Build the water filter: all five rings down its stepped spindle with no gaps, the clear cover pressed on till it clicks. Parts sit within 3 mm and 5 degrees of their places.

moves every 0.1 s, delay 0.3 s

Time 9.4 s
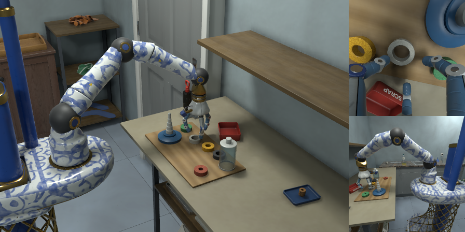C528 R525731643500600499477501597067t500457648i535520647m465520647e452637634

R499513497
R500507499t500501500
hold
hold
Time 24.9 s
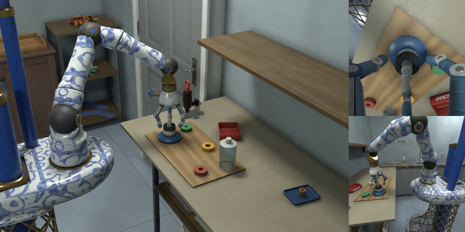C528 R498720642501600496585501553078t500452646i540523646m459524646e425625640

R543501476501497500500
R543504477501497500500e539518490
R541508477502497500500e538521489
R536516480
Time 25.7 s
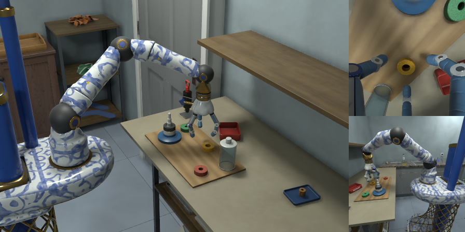C528 R530722624499600499581501559079t500452646i541524646m459524646e453637632

hold
R500500501
hold
R500501501t500503500i498499500m502499500
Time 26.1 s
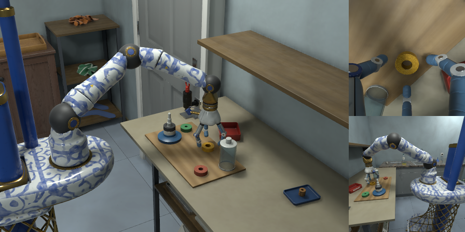C528 R535731621499600500580501560079t500452646i541524646m459524646e459642630

R500507500t500508500i493496500m507496500
R500514500t500512500i490494500m510494500
R500514500t500512500i490494500m510494500
R499510500t500512500i490494500m510494500
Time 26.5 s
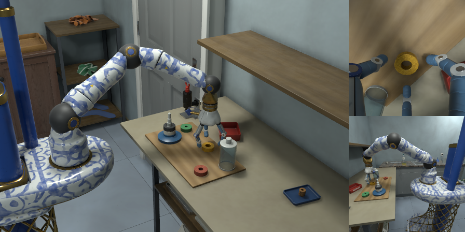C528 R535731622500600500580500560079t500453646i541524646m459524646e459642631

R500505499t500507500i491494500m510494500
Rt500505500i497498500m504498500
R500500500t500503499i498499499m502499499
R499498500t500509497i490495496m510494496
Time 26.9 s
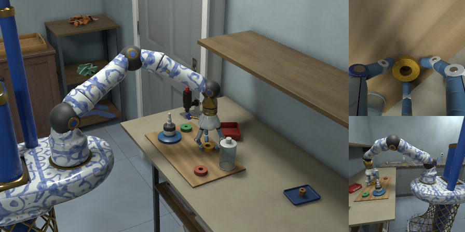C528 R535736622500600500580500560053t500466647i531518646m470518646e460645631

R499489500t500515495i482490493m518490493
R499476501t500517494i480488492m520488491
R497462502t500516494e489485499
R493453504e485480499
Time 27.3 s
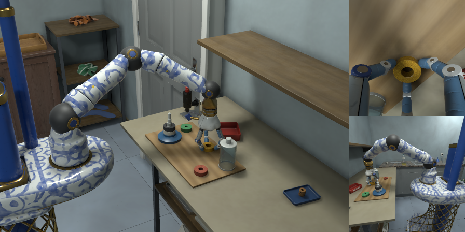C528 R535736622500600500580500560048t500469646i528516646m472516646e460645631

R486451507i481489492e480476500
R479454511e475475501
R470462516e468475503
R463471521e463475505
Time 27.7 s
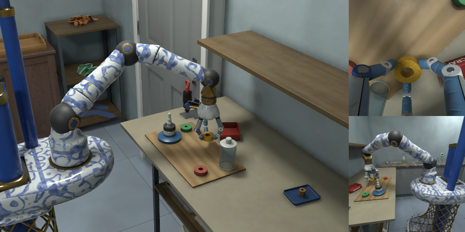C528 R533718623500600500580500560045t500471646i527516646m473516646e453635630

R457483524e459478506
R454493525e458481506
R453498526e459484504
R455499525e461486502
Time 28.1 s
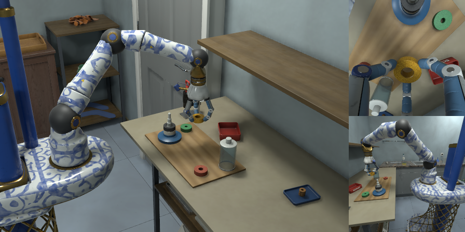C528 R522705629501600500580499560045t500471646i527516646m473516646e442626631

R464500519e470490500
R474501513e479493499
R487501507e490497500
R496500503e497500501
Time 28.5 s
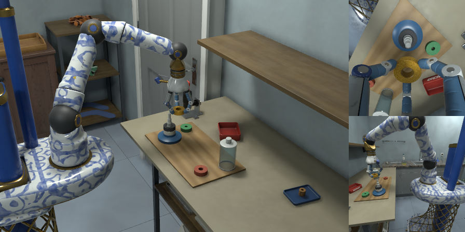C528 R500703641501600500580500560045t500471646i527516646m473516646e421617633

hold
hold
R499508499
R499518498
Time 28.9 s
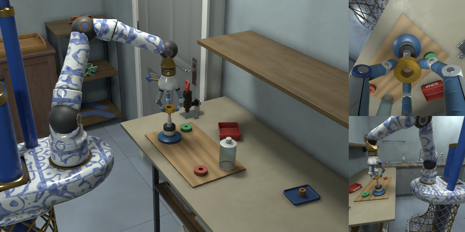C528 R495703643500600500580500560045t500471646i527516646m473516646e418617633

R499524499
R499525499
R500520500
R500515500
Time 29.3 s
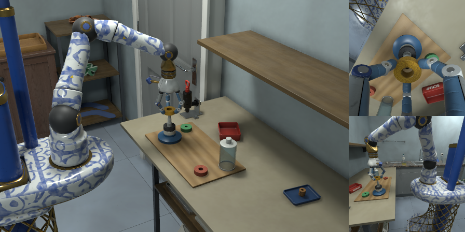C528 R494707643500600500580500560045t500471646i527516646m473516646e419618634

R500512500
R500510500e501505505
R500509500
R500509500
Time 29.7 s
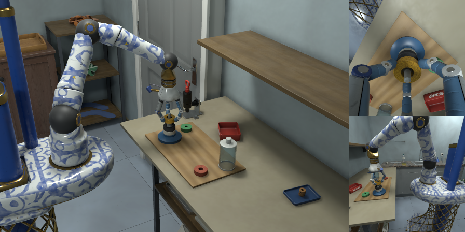C528 R494716643499600500580501560045t500471646i527516646m473516646e421620636

hold
hold
Ri480490492
hold
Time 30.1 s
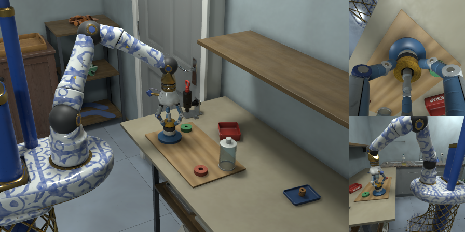C528 R494720643500600500580501560045t500471646i527516646m473516646e422622638

Rt500511496i485492495m515492494
Rt500504499i495497499m506497499
Rt500499500i501500500m500501500
Rt500499500i501500500m499500500
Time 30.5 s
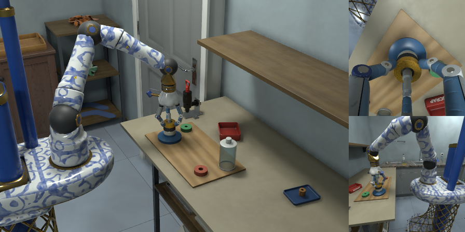C528 R494720643500600500580500560045t500471646i527516646m473516646e422622638

Rt500498500i501500500m499501500
Rt500498500i502501500m498501500
Rt500493500i505503500m495503500
Rt500488500i511506500m490506500
Rt500486500i512507500m489506500
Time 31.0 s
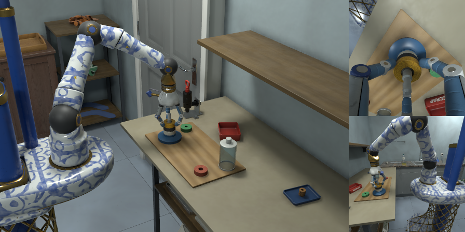C528 R494720643500600500580500560050t500468646i529517646m471517646e422622638

Ri508505500
R500496500t500494500
R500486500
R500474499
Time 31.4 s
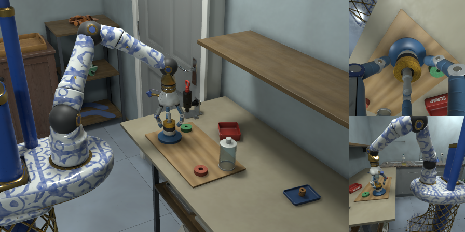C528 R494720643500600500580500560073t500456647i539523646m462522646e422622638

R501465497500499500500
R503462494e493489488
R508471483500499500500e500492490
R515482471500499500500
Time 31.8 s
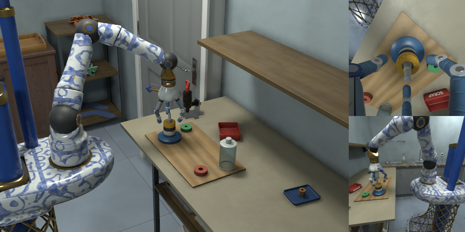C528 R494713643500600500580500560079t500452646i541524646m459524646e421620636

R521492459500499500500
R523498453500498500500
R524500451500498500500e525502489
R524500450499498500500e527505491
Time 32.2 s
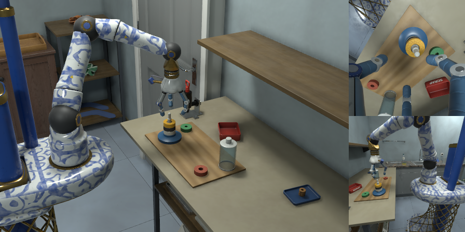C528 R499702634500600500579500562079t500452646i541524646m459524646e421615630

R524501451499498500500e528505489
R524504451499498500500e530506486
R524509451500498500500e532509486
R523515453500498499500e532512486
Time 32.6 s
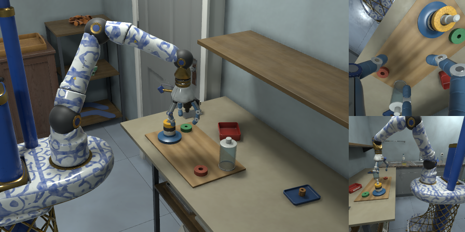C528 R510702612500600500577500564079t500452646i541524646m459524646e432616625

R520525457499498499500e532515487
R518533462499498499500e532518489
R514542472e529520492
R509546482500499499500e525520495
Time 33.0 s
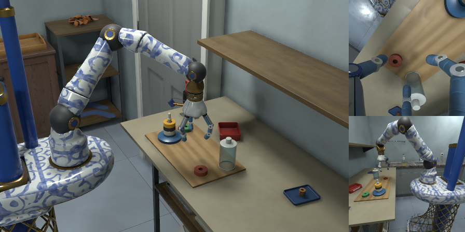C528 R520707592499600500575500567079t500452646i541524646m459524646e446620618

R504539491e517516498
R501528497e510511501
R500514500
R500504500
